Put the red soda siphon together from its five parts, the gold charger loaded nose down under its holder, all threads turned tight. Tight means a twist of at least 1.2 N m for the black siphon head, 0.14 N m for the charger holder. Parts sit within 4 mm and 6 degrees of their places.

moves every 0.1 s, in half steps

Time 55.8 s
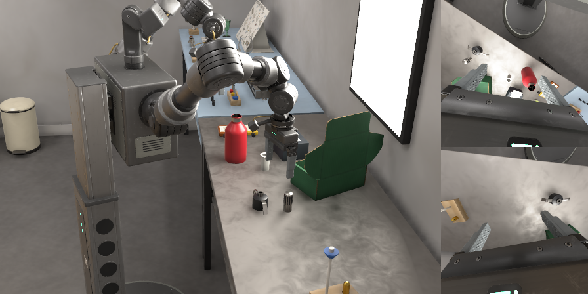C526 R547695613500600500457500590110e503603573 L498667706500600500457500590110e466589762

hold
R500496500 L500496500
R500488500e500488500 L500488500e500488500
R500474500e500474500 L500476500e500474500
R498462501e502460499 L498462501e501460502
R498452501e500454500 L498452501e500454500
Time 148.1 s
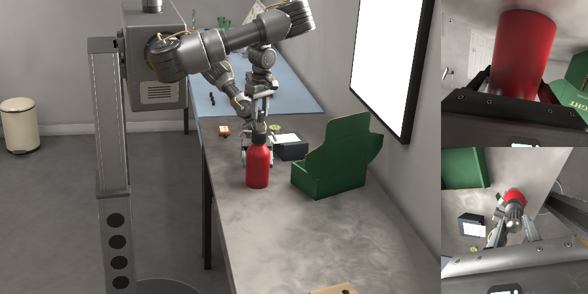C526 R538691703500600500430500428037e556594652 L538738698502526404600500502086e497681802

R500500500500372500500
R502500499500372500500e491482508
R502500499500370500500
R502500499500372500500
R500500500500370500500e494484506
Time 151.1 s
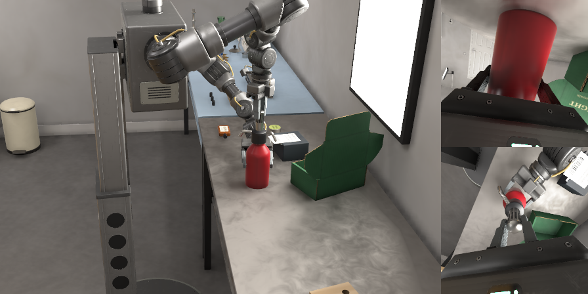C526 R538692703500600500567500574028e551582657 L538738698502526404600500502086e497681802

R500500500500630500500
R500500500500628500500e508514493
R500500500500628500500
R499500498500630500500
R499500498500628500500e509514492
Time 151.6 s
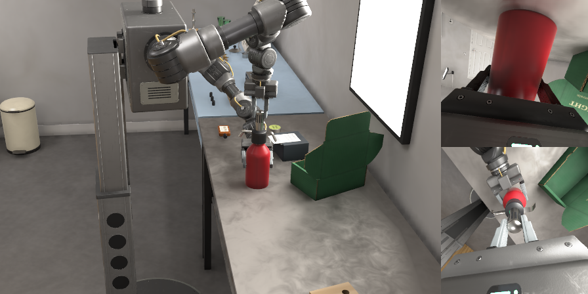C526 R538692703500600500596500473028e553586655 L538738698502526403600500502086e497681802

R499500498500630500500
R500500500500628500500
R500500500500628500500e508514490
R500500500500628500500
R499500498500628500500
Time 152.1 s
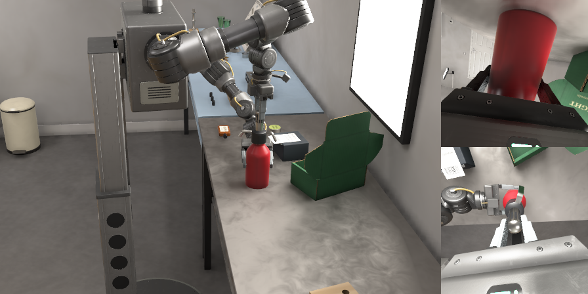C526 R538692703500600500520500402028e555590653 L538738698502526403600500502086e497681802

R499500498500628500500e506514494
R500500500500630500500
R500500500500630500500
R500500500500628500500e505514497
R500500500500630500500
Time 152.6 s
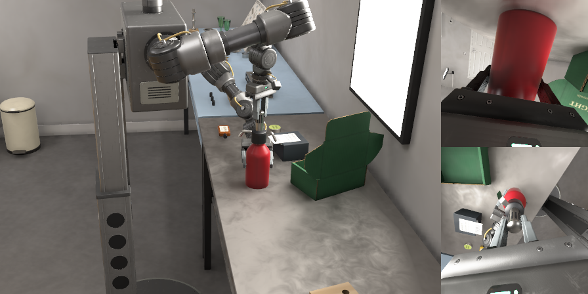C526 R538692703500600500422500438028e557594652 L538738698502526403600500502086e497681802

R500500500500630500500
R500500500500630500500e503516498
R500500500500630500500
R500500500500626500500
R500500500500616500500e503512498
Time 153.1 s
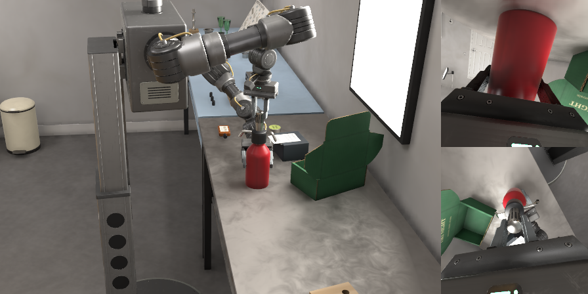C526 R538692703500600500409500541028e558598651 L538738698502526404600500502086e497681802

R500500500500600500500
R500500500500564500500
R500500500500528500500
hold
hold
R500500500500500500510
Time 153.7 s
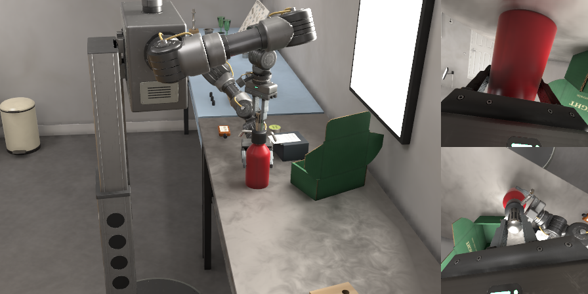C526 R538692703500600500431500572028e558600651 L538738698502526404600500502086e497681802

R500500500500500500509
hold
hold
R502500499500496500500
R502500499500468500500
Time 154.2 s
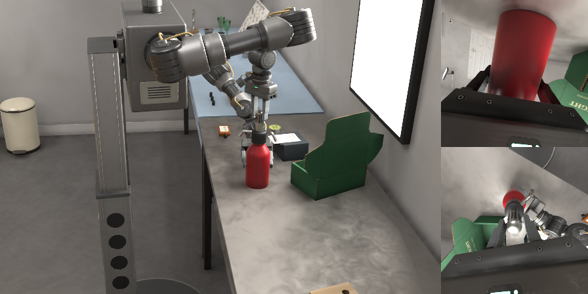C526 R538692703500600500429500570037e558600651 L538738698502526404600500502086e497681802

R502500499500434500500
R500500500500402500500e497486502
R500500500500384500500
R500500500500374500500
R500500500500374500500e494482506
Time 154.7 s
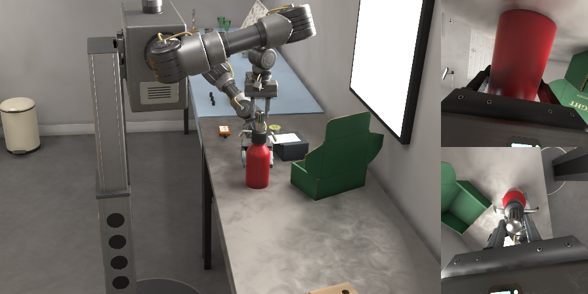C526 R538692703500600500401500488037e558597651 L538738698502526404600500502086e497681802

R502500499500386500500
R502500499500402500476
R500500500500438500500
R500500500500472500500
hold
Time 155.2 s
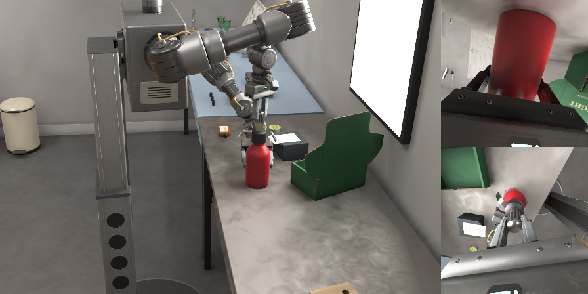C526 R538692703500600500423500436028e557594652 L538738698502526404600500502086e497681802

R500500500500504500500
R500500500500530500500
R500500500500560500500
R500500500500582500500e502506499
R500500500500586500500
